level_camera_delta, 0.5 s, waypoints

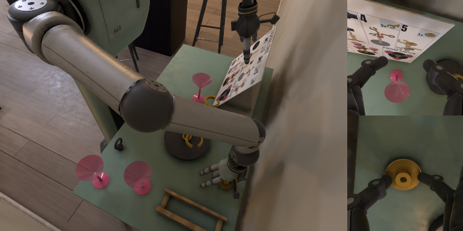R 203 736 244, -1 100 -1, -100 -1 4, 35, tips 0 -27 145, 23 86 142, 0 26 147, -23 87 141. L 284 458 630, 25 95 -16, -28 -9 -96, 50, tips 0 35 145, 23 -99 132, 0 -33 146, -23 -102 129. Base. Camera 761, 1 80 60, 100 -1 0

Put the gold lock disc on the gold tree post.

R495417501500484500485t500509497i500502498m500484495r500493504 L500500500500500500499t500500500i500496496m500500500r500501500 B500500500
